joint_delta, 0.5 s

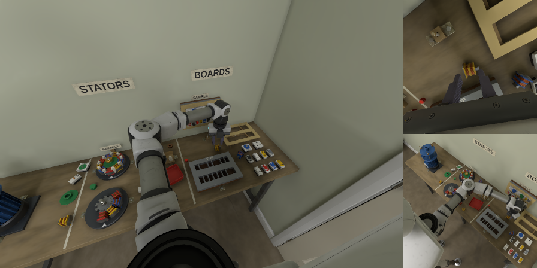R joints -11 93 99 84 86 82 -55, 745 -287 62, 0 1 -100, -28 -96 -1, 34. Torso joints 624. Base. Camera 249 -26 641, 69 -23 -68, -32 -95 0

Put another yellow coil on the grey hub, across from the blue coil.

R501486514500513484478500
